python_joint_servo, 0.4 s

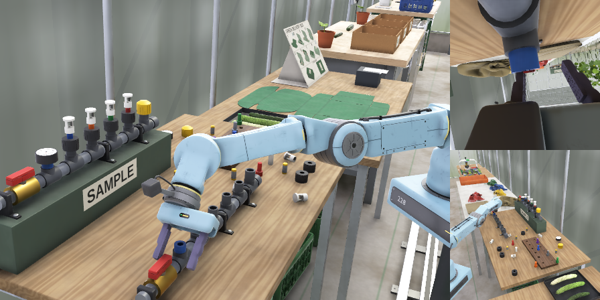R joints -3 84 13 11 7 61 109, 889 155 70, 51 53 -68, -72 69 1, 54. Torso joints 513. Base. Camera 1078 882 571, -35 -86 -37, -93 36 5
arm.servo_j([-0.051, 1.462, 0.235, 0.200, 0.128, 1.070, 1.897])
arm.gripper.move(0.054)
torso.move(0.513)
base.move(0.000, 0.000, 0.000)

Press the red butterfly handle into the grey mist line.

arm.servo_j([-0.018, 1.369, 0.269, 0.392, 0.161, 0.967, 1.879])
